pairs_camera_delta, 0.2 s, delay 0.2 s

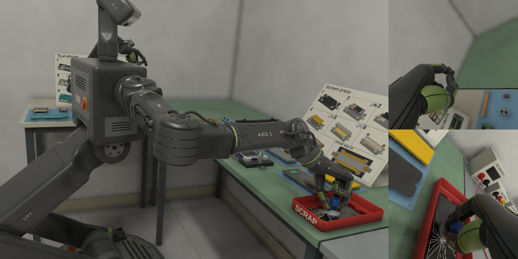R 351 191 786, 9 99 10, 98 -11 15, 4, tips 15 37 124, 23 55 125, 6 57 125, -10 43 56, -22 42 51. L -295 -309 1577, 9 83 56, -51 52 -68, 0, tips 33 -78 94, 29 -110 121, 5 -40 64, -10 -37 59, -22 -38 55. Base. Camera 403, 8 -96 -28

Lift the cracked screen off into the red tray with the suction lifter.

R: position x=-4 y=+5 z=+0 rotation rx=+2.6 ry=+2.0 rz=-6.4 grip=-4 thumb thumb_x=+2 thumb_y=+18 thumb_z=-7 index index_x=-1 index_y=-7 index_z=-3 middle middle_x=+0 middle_y=-12 middle_z=-5 ring ring_x=+0 ring_y=+0 ring_z=+0 little little_x=+0 little_y=+0 little_z=+0 | L: position x=+0 y=+0 z=+0 thumb thumb_x=+0 thumb_y=+0 thumb_z=+1 index index_x=+0 index_y=+0 index_z=+0 middle middle_x=+0 middle_y=+0 middle_z=+0 ring ring_x=+0 ring_y=+0 ring_z=+0 little little_x=+0 little_y=+0 little_z=+0 | base forward=+0 left=+0 turn_left=+0.0
